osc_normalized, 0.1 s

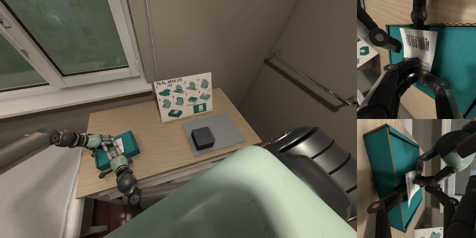R 538 127 104, 92 14 -37, 37 -1 93, 37, tips 0 -29 143, 23 102 129, 0 26 147, -23 103 129. L 612 137 85, -1 -58 -82, 0 82 -58, 0, tips 0 3 143, 23 -2 146, 0 -10 148, -23 -1 146. Base. Head -30 52. Camera 117 -35 776, 53 -31 -79, -50 -87 0

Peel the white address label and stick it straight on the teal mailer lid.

[-0.028, -0.002, -0.003, 0.000, 0.000, 0.000, 0.23, 0.000, 0.000, 0.000, 0.000, 0.000, 0.000, 0.000, 0.000, 0.000, 0.000, 0.000, 0.000, 0.000, 0.000, 0.000, 0.000, 0.000, 0.000, 1.00, 0.000, 0.000, 0.000, 0.000, 0.000, 0.000, 0.000, 0.000, 0.000, 0.000, 0.000, 0.000, 0.000, 0.000, 0.000, 0.000, 0.000]
